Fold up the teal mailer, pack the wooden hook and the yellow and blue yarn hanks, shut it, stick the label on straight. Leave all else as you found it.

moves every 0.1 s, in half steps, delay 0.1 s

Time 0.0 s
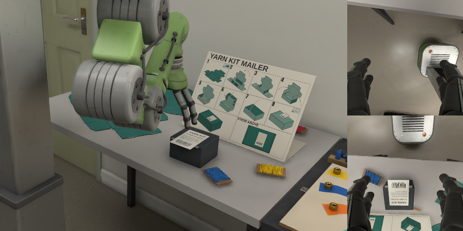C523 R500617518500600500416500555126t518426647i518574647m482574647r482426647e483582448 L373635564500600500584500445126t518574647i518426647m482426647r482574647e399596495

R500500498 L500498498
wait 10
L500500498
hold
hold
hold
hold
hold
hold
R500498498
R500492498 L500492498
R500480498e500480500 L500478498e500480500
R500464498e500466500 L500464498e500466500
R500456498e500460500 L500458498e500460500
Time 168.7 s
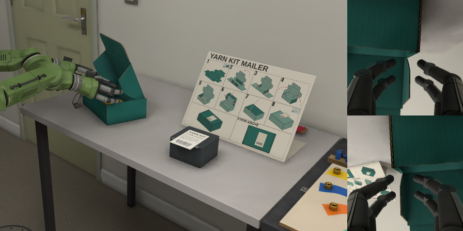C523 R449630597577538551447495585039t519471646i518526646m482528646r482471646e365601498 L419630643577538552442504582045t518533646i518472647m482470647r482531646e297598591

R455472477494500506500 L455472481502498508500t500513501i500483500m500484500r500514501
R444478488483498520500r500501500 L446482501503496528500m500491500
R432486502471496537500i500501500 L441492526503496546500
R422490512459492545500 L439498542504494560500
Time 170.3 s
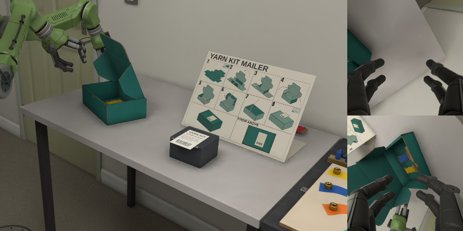C523 R414604606556575536422562494044t519470647i518530646m482530647r482470646e374595514 L435626684533590527488475596079t518548647i518452647m482452647r482547647e350583620

R521456551475458471500 L600510501502526506500
R515468538481468478500 L570506500502518504500
R509480522488480486500 L542506497502512502500
R502488508496490492500 L518502496
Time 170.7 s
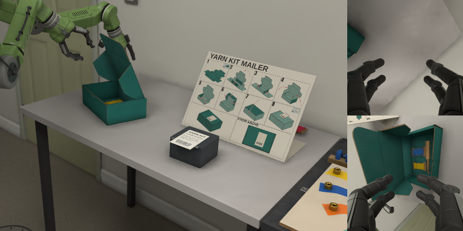C523 R419596616559570539440571464044t519470647i518530646m482530647r482470646e375591525 L453629685533592523505474597079t518548647i518452647m482452647r482547647e366574628

hold
hold
hold
hold
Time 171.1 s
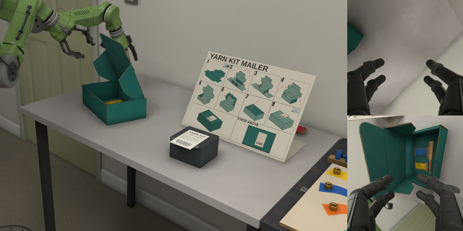C523 R419595616560569540442572461044t519470647i518530646m482530647r482470646e375591525 L454629685533591523506474596079t518548647i518452647m482452647r482547647e368572629

L500500500
R500500498
R500500496
hold
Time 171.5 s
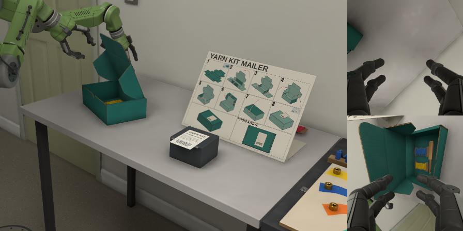C523 R419595617560569540442572462044t519470647i518530646m482530647r482470646e375591525 L454629685533592523506474596079t518548647i518452647m482452647r482547647e368572629

hold
hold
hold
R504492504498500504500t500506500i500495500m500494500r500505500
R512482508494502506500t500511500i500490500m500489500r500511500
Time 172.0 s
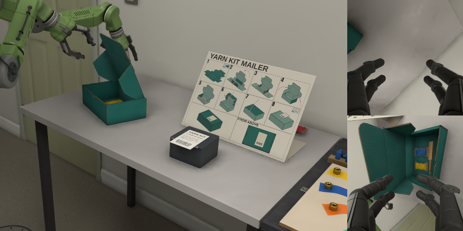C523 R419595616560569540442572462044t519470647i518530646m482530647r482470646e375591525 L454629685533591523506474596079t518548647i518452647m482452647r482547647e368572629

R526466517490502512500t500507498i500491498m500490497r500509498
R539452525488502518500t500501500i500499500m500498500r500501500
R549444533487502522500t500502500i500497500m500498500r500502500
R555446535485500522500t500508498i500490497m500490497r500510497
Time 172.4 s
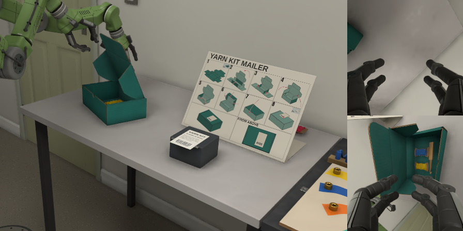C523 R425589620554577535436564458028t519478646i518522645m482520645r482479645e379586536 L454629685533591523506474596079t518548647i518452647m482452647r482547647e368572629

R557458534487500520500t500501500i500499500m500499500r500501500
R555474533490500516500t500503499i500496499m500495499r500504499
R541504525t500509497i500487496m500487496r500513496
R524530515498500504500t500501500i500499500m500498500r500501500
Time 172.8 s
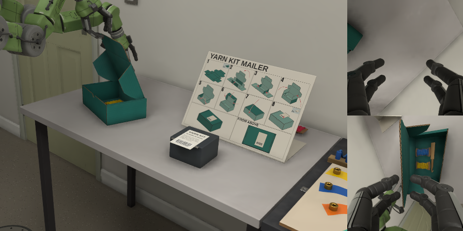C523 R436581627541587527427549453020t519482646i518518645m482517645r482482645e388573553 L454629685533591523506474596079t518548647i518452647m482452647r482547647e368572629

R512536506t500496502i500505502m500507502r500495502
R506530500502500498500i500509504m500513505
R494522494504500494500m500507502r500495502
R478520485508500490500i500502501
